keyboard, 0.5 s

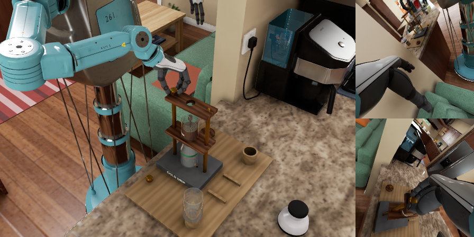R -20 611 832, -1 100 -1, 96 1 29, 16, tips 15 32 124, 21 62 125, 5 64 126. L 81 694 1530, 0 100 0, -26 0 97, 96, tips 15 12 123, 21 -106 124, 4 -106 125. Base. Camera 938, -1 66 75, 100 1 0

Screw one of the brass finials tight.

R> d3 r2 e47 x15
